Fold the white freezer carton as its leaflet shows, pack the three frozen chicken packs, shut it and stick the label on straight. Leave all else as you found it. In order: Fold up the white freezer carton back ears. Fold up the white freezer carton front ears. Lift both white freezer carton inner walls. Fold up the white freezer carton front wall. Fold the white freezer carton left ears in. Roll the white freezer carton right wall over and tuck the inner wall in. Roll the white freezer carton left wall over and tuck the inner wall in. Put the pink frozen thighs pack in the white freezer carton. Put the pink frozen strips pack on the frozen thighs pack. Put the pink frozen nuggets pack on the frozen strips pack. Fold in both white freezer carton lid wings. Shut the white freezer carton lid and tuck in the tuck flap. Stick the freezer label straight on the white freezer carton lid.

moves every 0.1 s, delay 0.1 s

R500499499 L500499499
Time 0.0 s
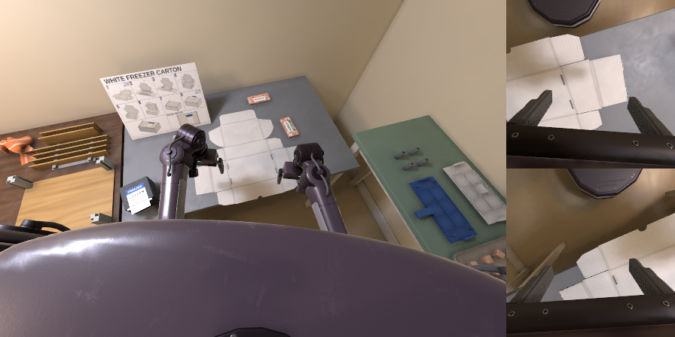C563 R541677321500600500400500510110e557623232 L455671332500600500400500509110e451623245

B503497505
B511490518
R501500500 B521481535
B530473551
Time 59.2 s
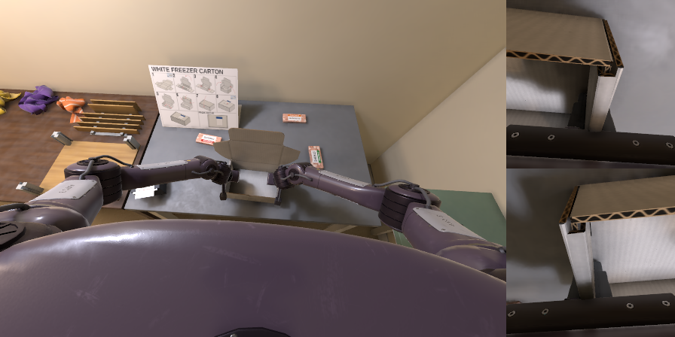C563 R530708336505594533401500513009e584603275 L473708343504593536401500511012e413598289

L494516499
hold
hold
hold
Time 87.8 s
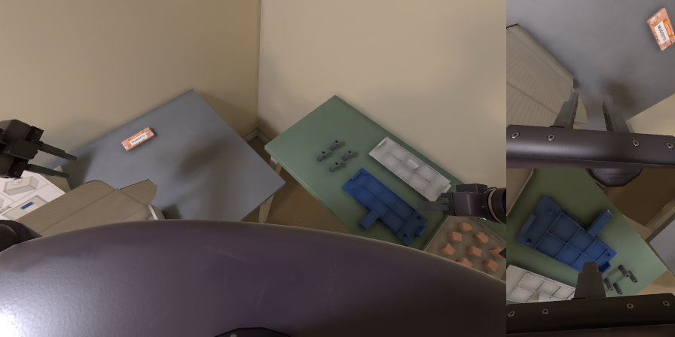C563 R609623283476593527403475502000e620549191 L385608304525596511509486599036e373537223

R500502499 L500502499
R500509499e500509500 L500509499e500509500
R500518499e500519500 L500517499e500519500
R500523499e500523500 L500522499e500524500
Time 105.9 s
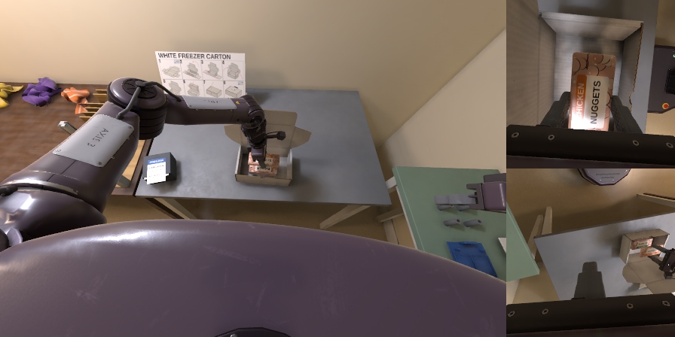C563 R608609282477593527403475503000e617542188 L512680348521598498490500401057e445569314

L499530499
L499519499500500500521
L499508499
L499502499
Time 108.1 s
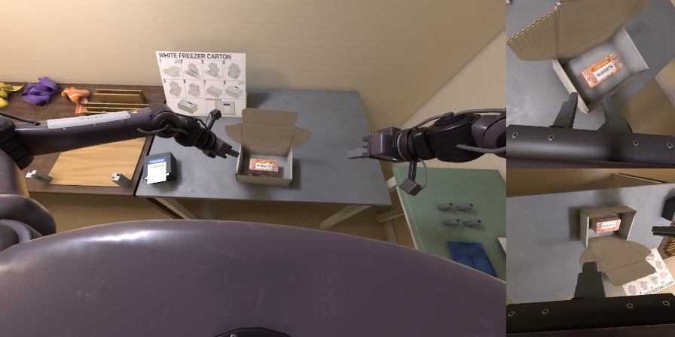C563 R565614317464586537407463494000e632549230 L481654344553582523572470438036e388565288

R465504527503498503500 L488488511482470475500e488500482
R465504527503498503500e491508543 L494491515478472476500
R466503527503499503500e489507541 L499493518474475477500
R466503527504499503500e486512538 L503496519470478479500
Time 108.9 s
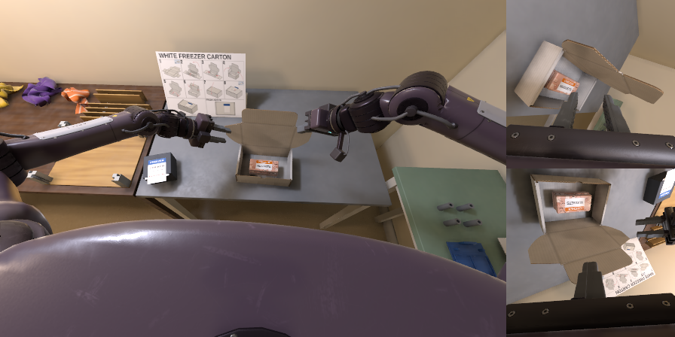C563 R534619343455578542411456487000e623559265 L477648359577559523546423545036e387570284

R466503527504498503500 L501497520461484497500
R467503525504499503500 L500496518463485500500
R469503524503499502500 L499496515465487502500
R471502522503499502500 L499496513469488503500
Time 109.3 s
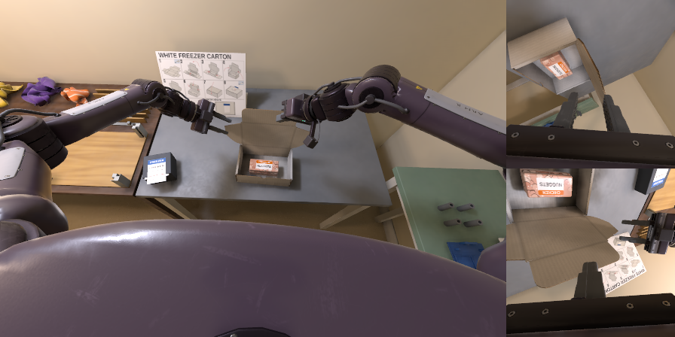C563 R519620355451574545414453483000e613563277 L477647368577563505525462589036e400572296

R475502519503499502500e478504520 L499497511474490504500
R484501512502499502500 L499497506483493504500
R492499506 L500496503491496502500
R497499501 L499498498496498501500
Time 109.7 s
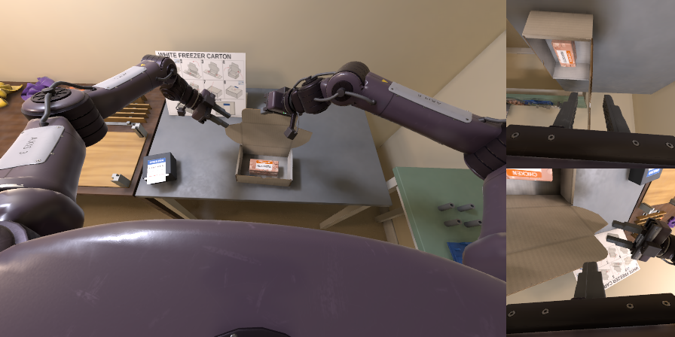C563 R508621363448571546415451480000e605565285 L477646373574566491512500599036e416568307

hold
R500499498
hold
L501500498
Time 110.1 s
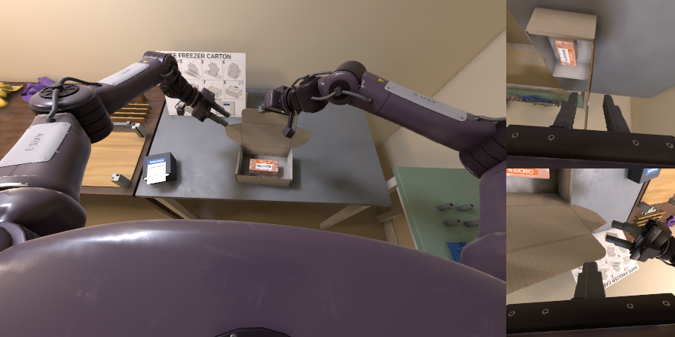C563 R507621364447571547415451480000e604565286 L476645374574567490510504599036e419568309

hold
R502499499
R502499499
hold
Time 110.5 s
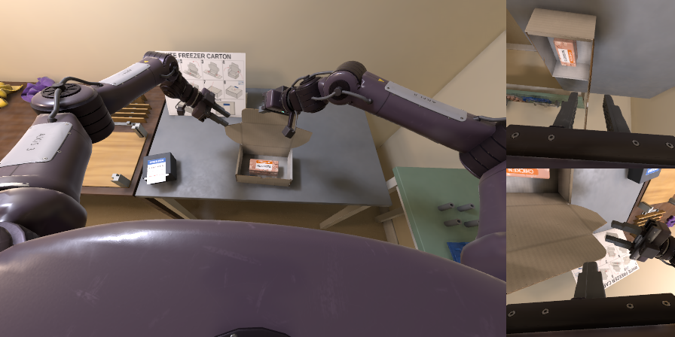C563 R507622364447571547415451480000e604565286 L476646374574567490510504599036e419568308

hold
R490503511 L511509495500500500496
R481508524 L522518493501500500488
R477512527 L526522494
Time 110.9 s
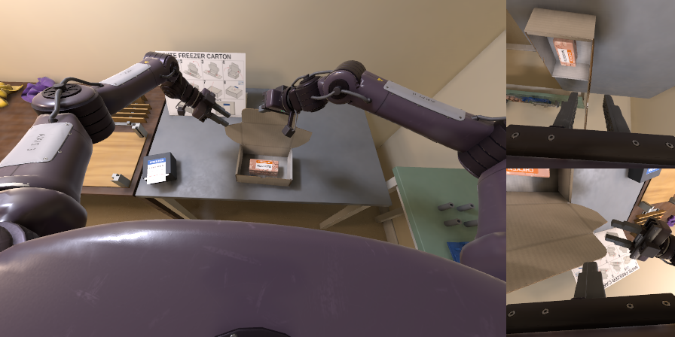C563 R506622367447571547415451480000e602566288 L478647374574567490510504599036e420569309

R479514523 L524522494
R485519513 L523520494
R490522504e483508506 L521516494500500500476
R496515499 L514509494
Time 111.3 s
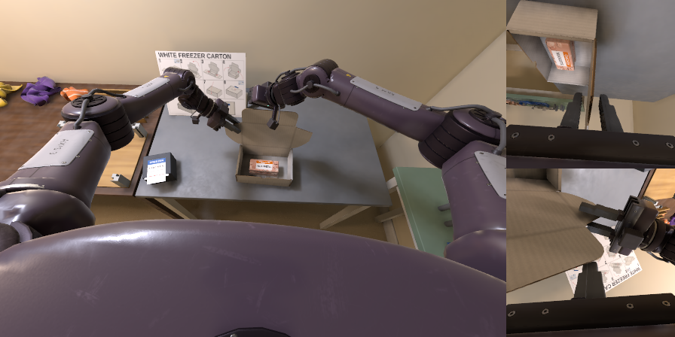C563 R497629376447571546415451480000e590569293 L489657372574566490510503599024e427574308

R499505497
R499501490
R498499482
R498499476
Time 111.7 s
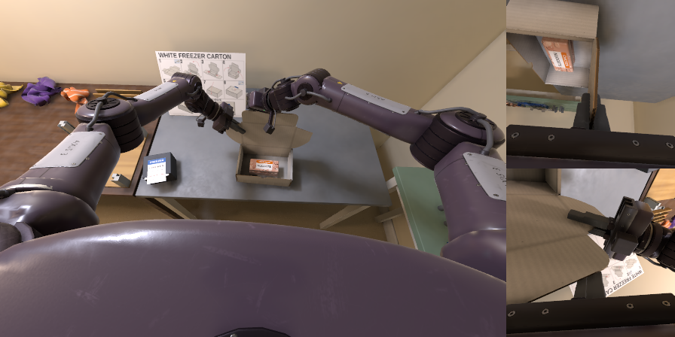C563 R496633376447571547415451480000e589571294 L492660372574566490510503599002e430576309

R498503473
R498509472
R498515473e507507493
R498522475e504509494
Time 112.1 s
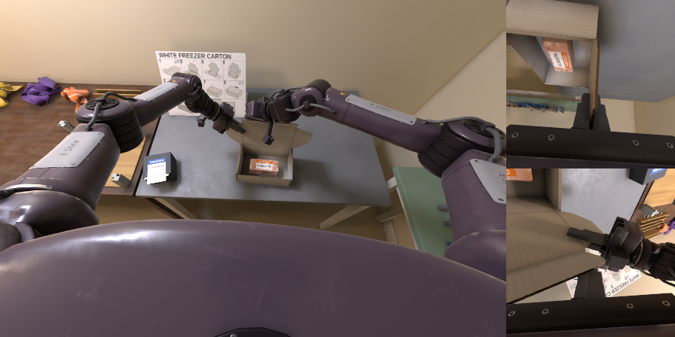C563 R494634367448571547415451480000e593573291 L492660372574566491511502599002e430576309

R499528481e501512494
R500531488e497513496
R501531494e493512498
R502530501e490511500
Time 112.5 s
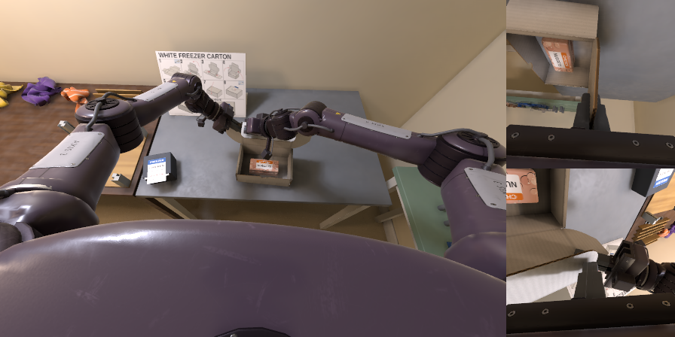C563 R494644360447570548415451479000e594577289 L492660372574566491511502599002e430576309

R502528507e487510502
R503524512e485508504
R503517511 L500499497499499500520
R502498496
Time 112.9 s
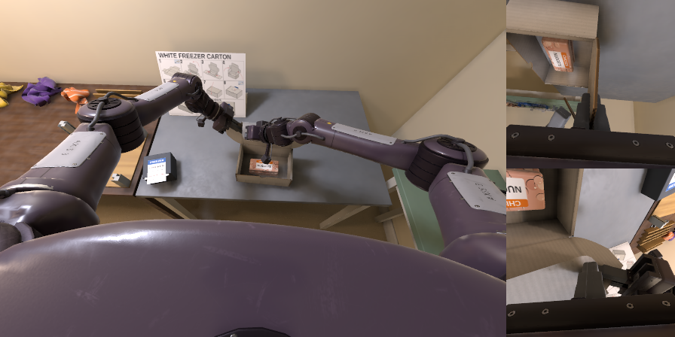C563 R494656363447571547416450479000e590581289 L492660372574566491510502599002e431576309

R502481475 L500499496500500500500
R506477462500500500500
R515483456500497498536e528490486 L501498496
R530486463501489494500e532480486
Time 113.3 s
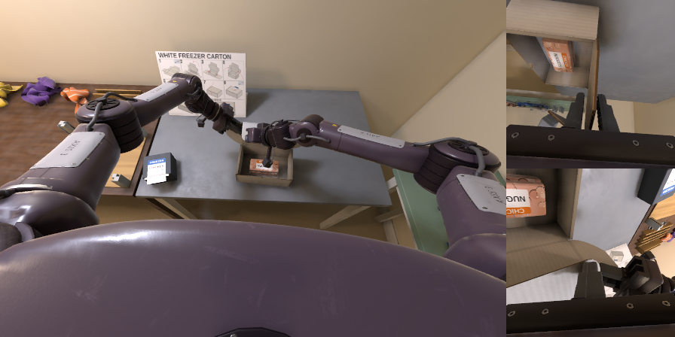C563 R495651355447571546415451479000e596580285 L492660371574567490510503599022e430576309

R545486473502480490500e534472485 L499499498500500502500
R555486479503475488500e532469483 L488500499501500511500
R558487483503473487500e527468484 L476499500502500521500
R558489491502472486500e518470490 L469497500503501526500
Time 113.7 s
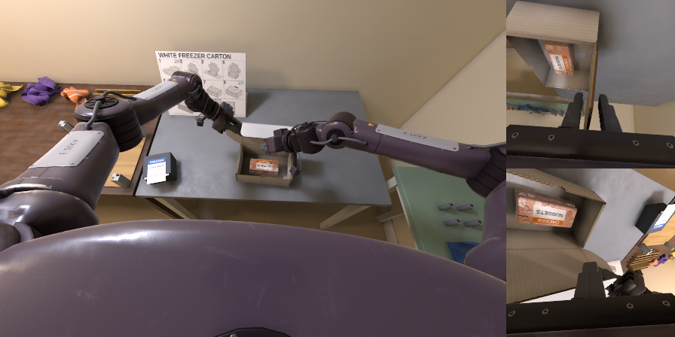C563 R512645342446577535418463457000e610569278 L490660372569572491510503599022e429575309

R558491501502472486500e509473497 L467498500503501527478
R558494512503472486500e500476506 L468498501502501526500
R558496521503472486500 L473497501502501523500
R556498526502472486500 L484498501501500514500
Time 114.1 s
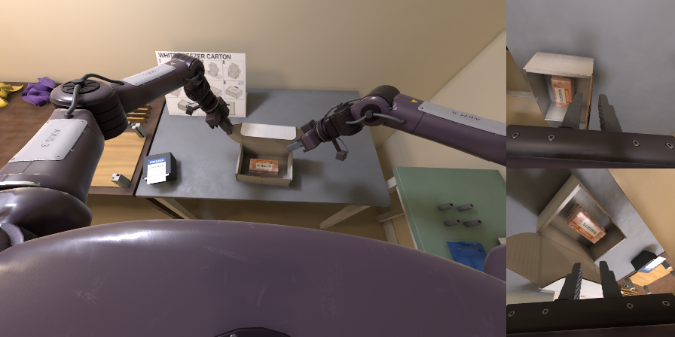C563 R537642343452586517437481425032e616558275 L476660373536593494510503599017e427566312

R550500528502472486500 L494499499500500505500
R536507534503473486500 L497499498500500502500
R522512538503474487500 L497499497
R509510530502481490500
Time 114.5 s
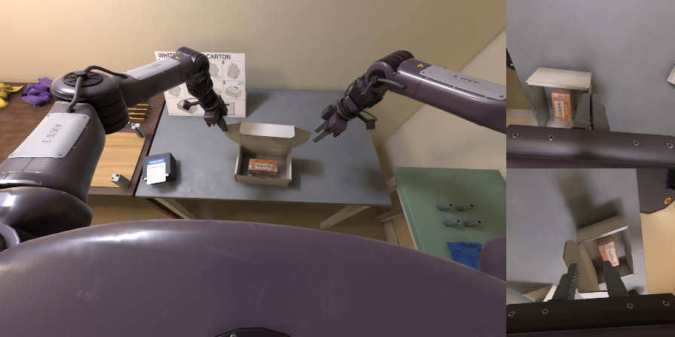C563 R558644355466594503471493404036e606551286 L472659373525597494510503599002e427564312

R501505519502490494500
R500502507502496497500
hold
hold
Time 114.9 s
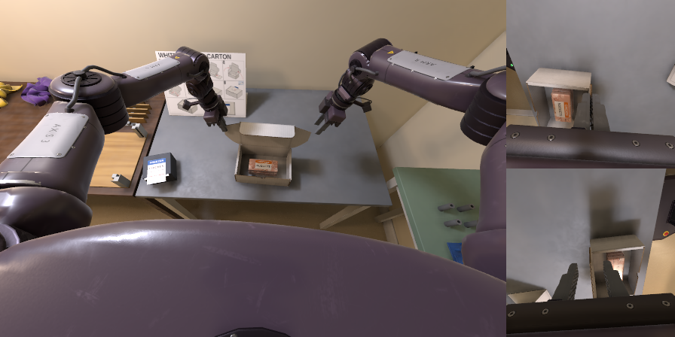C563 R561647364475597500490497401036e594551295 L472659373525597494510503599002e428564312

hold
hold
hold
R499500498 L501500497
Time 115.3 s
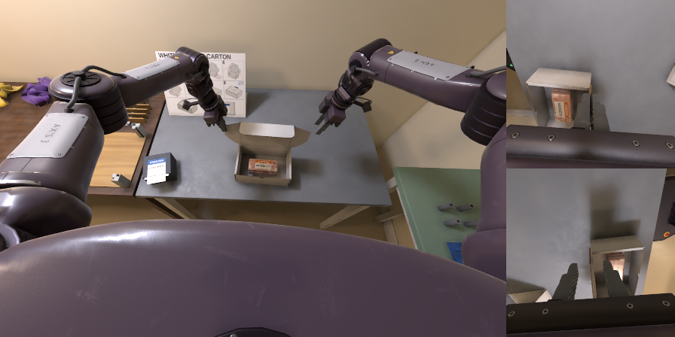C563 R561647365476597500490498401036e593551295 L472659373525597495510503599002e428564312

R499500497 L501500496
hold
L501500496
hold
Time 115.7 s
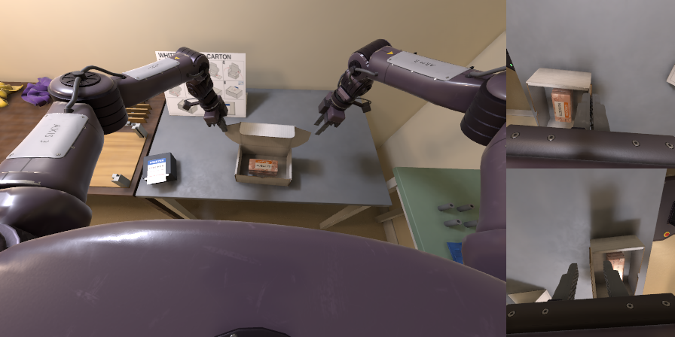C563 R561647365476597500490498401036e594551295 L472659373525597495510503599002e427564312

hold
R495512499500499500494
R490525500500499500488
R490529499
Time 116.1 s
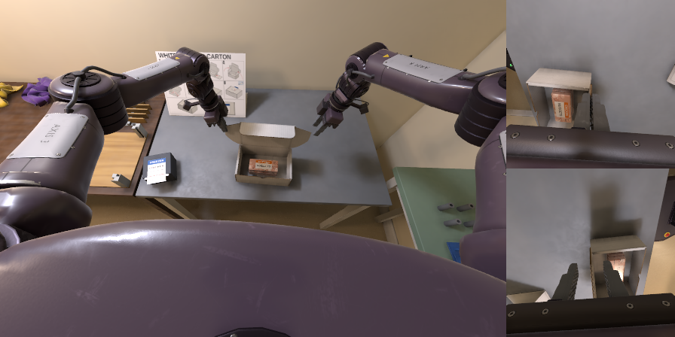C563 R560651365475597500490497400036e592552296 L472659373525597495510503599002e427564312

R493523499500500499464
R497513498
hold
hold
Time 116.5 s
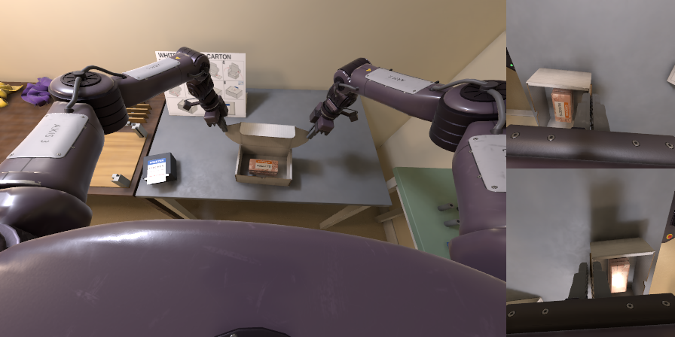C563 R557659365476597499491497400002e587558298 L473659373525597495510503599002e428564312

R500499497500501500500 L500500496500499501500
R499499494500508500500e504500498 L499500492500492501500
R498499489500516500500e515500492 L499500487500484501500
R496498485500523500500e521503488 L501500483500476501500
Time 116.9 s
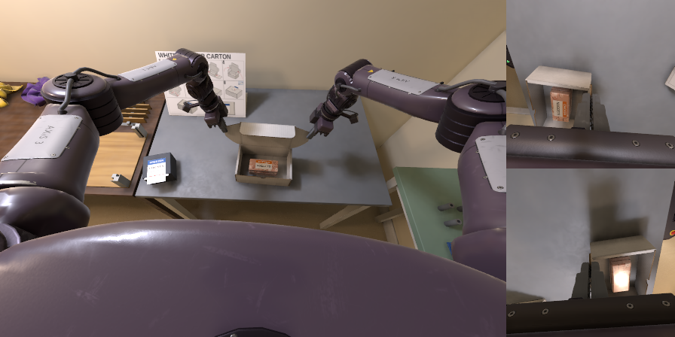C563 R557659364477597502482497402002e589557297 L472659371525597497501503600002e425564311

R494498482500529500500e522506486 L502500481499470501500
R491498481500534500500e520508485 L505500480499466501500
R488498482500536500500e514509488 L508500480499464501500
R485498484500536500500e505510495 L510499482499463501500
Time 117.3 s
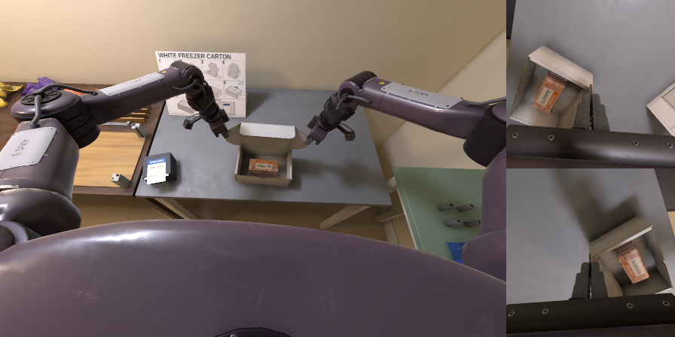C563 R554659357481597512440499420002e600559290 L474659364522597509456502590002e412568305

R483498486499536500500e499511498 L512499484499464501500
R482499489500536500500e493510503 L514500486499464501500
R481499491500536500500 L515500488499464501500
R481499493500534500500 L515500490499466501500
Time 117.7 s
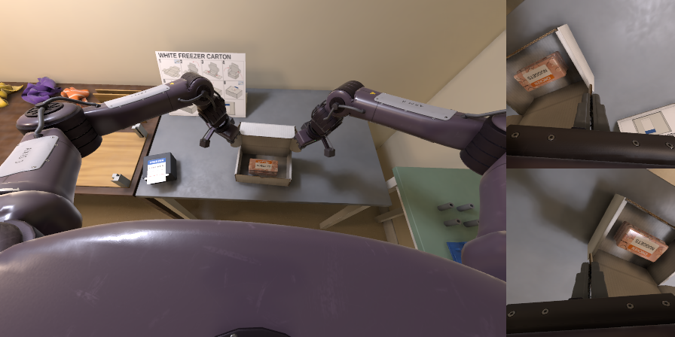C563 R547659352491598520407499463002e602563288 L479659358513597519415501553002e411573303

R482499495500530499500 L515500493499470501500e523506508
R485499497500525499500 L513500495499474501500e523504508
R488500498501520500500 L510501496501479500500e519505506
R492504494507512500500 L505504493507488499500
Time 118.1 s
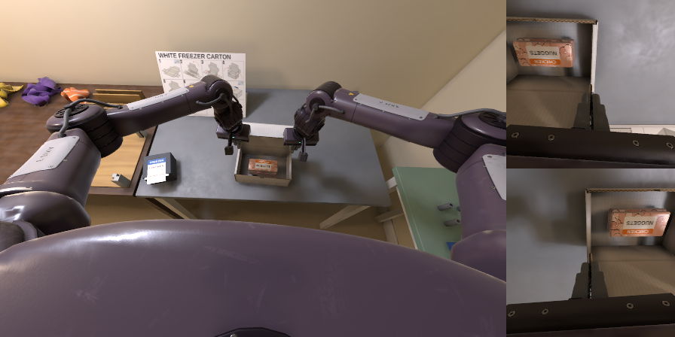C563 R540659350502598522400500506002e595567291 L486659356503598522401500512002e419576305

R496508488514504499500 L500508488513496499500
R497513483520500498500e516508486 L498513484519499498500
R497516481523499498500 L499516482523500498500
R497516483522500498500 L499516483522500498500e482502488
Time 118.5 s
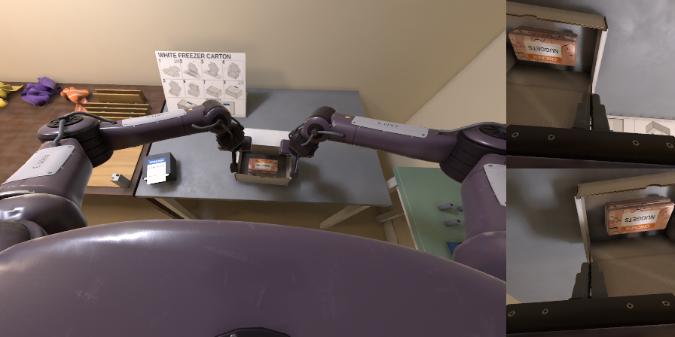C563 R538663346505589544401499513002e599571288 L486663351504589545400501506002e413580301

R497516486519500498500 L500515486519499498500e493492500
R498517489518500498500 L501516489518500498500
R499517491518500498500 L501516492518500498500
R499515492516499498500 L500514492516500499500
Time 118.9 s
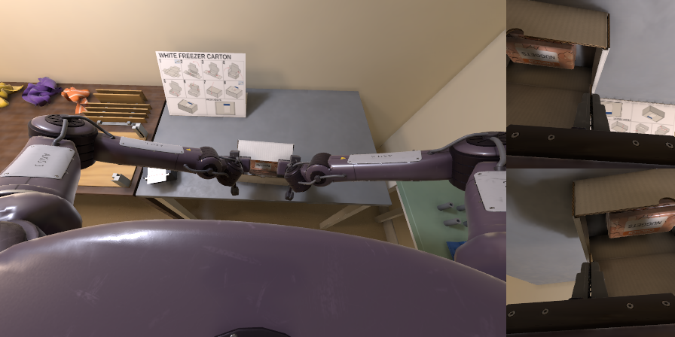C563 R538670341508572569401498513002e601573286 L486670346506572569400502506002e409578301

R500514493514499498500 L500512494514500499500
R501512495511500499500 L500510496511500499500
R500510496509500499500e482517502 L500507497509500500500
R500507497506500499500e497525491 L500505498506500500500
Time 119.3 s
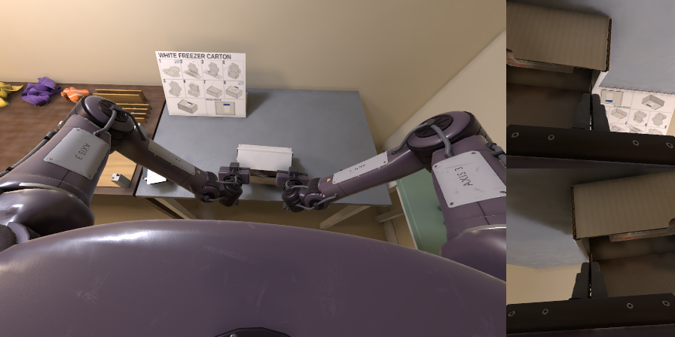C563 R538676339509557582401498512002e587572295 L485676343507557582400503507002e425575308

R501504497503500499500e502518491 L501502498503500500500
Re504508495
hold
hold
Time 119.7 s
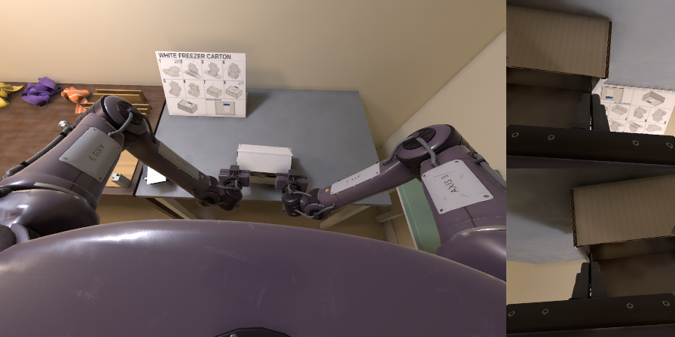C563 R538677339509553585401498512002e586578293 L485677343507553585400503507002e431576310

R500499499500500500500
hold
hold
hold
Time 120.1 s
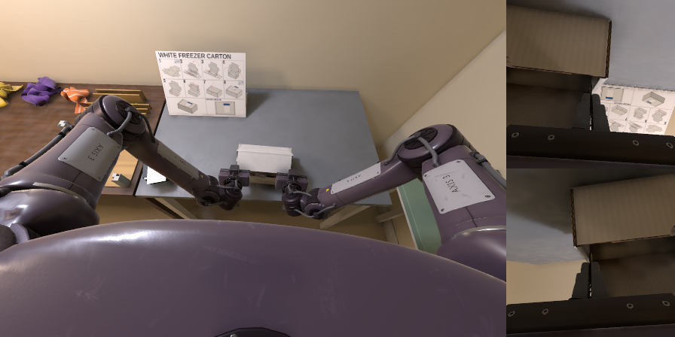C563 R538676338509553584401498512002e586578293 L485676343507553584400503507002e430576310

R500500499501500500514
hold
R500500499500500500500
hold
L500499499
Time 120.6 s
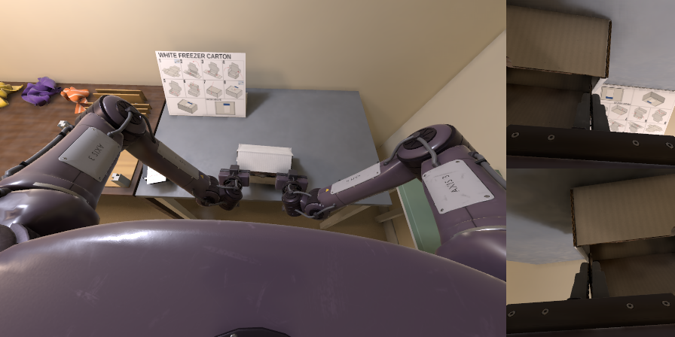C563 R538677338509553584401498512011e586578293 L486676343507553584400503507002e430576310

hold
R500497496
R499491485e506506494
R502485475500499500484e514514486
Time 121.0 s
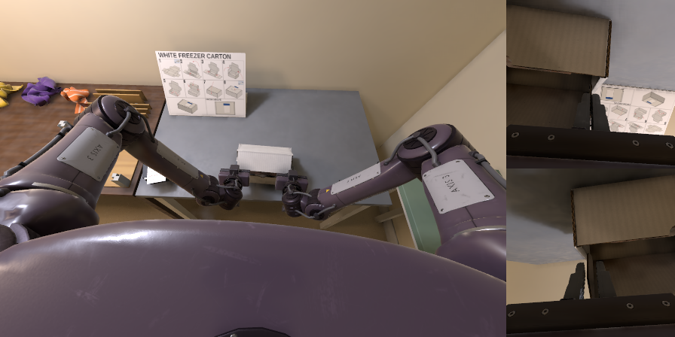C563 R537676337509553584401498512015e586578293 L486676343507554584400503507002e430576310

R514483475500499501500e524513480
R523479483501498502500e535503476
R521469500501493505500e552485468
R512460514500489509500e562471459
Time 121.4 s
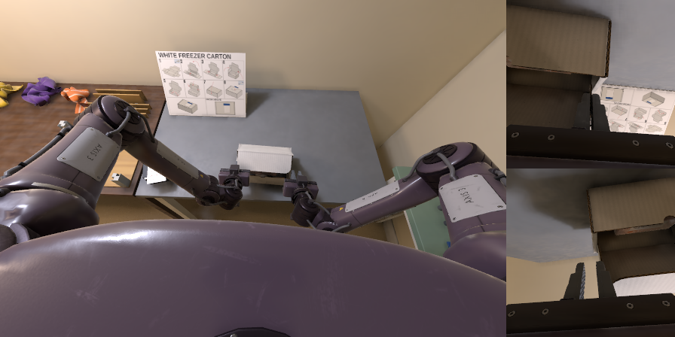C563 R543668329505554584401495509013e596581286 L485677343507554584400503507002e430576310

R501460520498486510500e556467457
R491466520496484510500e540471463
R480475520493484508500e522477479
R471483521490485506500e505482500
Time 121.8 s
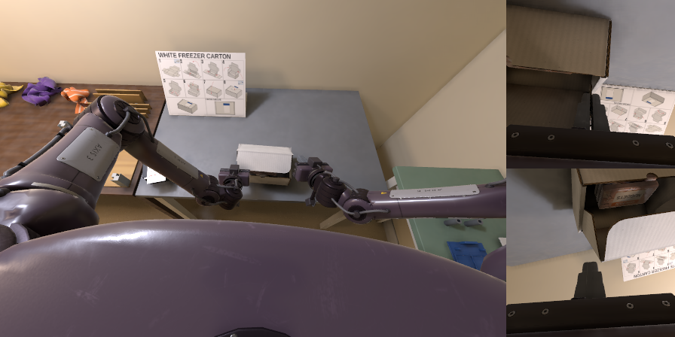C563 R542652338480556580402481489000e617569269 L485676343507554584400503507002e429576310

R464493521487488504500e490488520
R461501520484492501500e477494534
R460508519482498498500e467499542
R463513517482503496500e458503544
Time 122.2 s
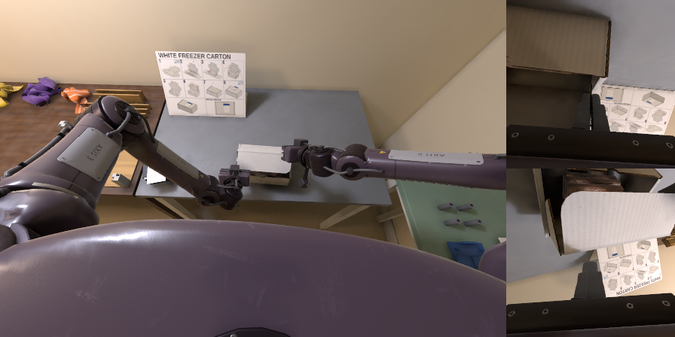C563 R527651348466570563406473479000e615564275 L485676343507553584400502507002e429576310

R468515513483507495500e454507539
R475514508485509495500e456508531
R483514499489507497500
R491513493494504498500
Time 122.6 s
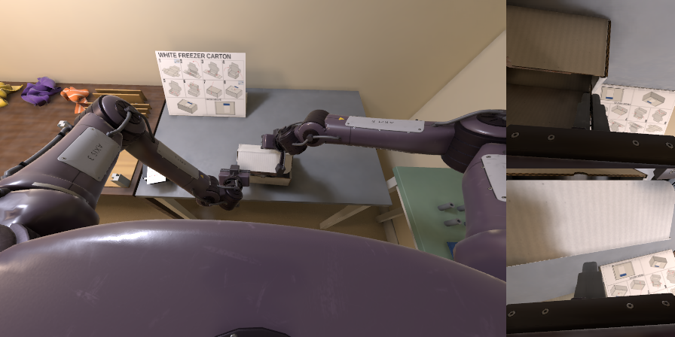C563 R514657353476585548403476495000e597566291 L486676343507553584400502507002e430575309

R497508494497502499500
L500499499501499499514
hold
hold
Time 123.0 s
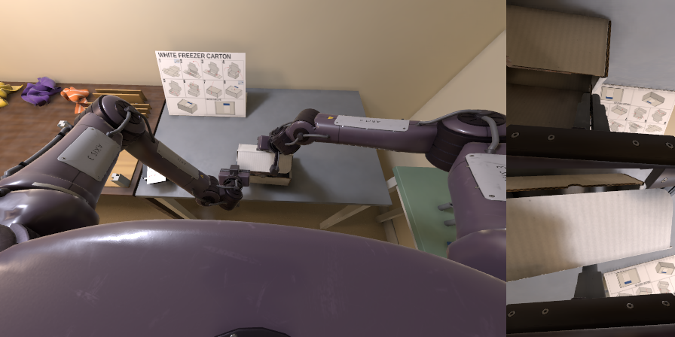C563 R512660351479587545403477499000e592568293 L485676343507553584400503507002e430575310

hold
L500499499501500500500
hold
L500498496e495504497
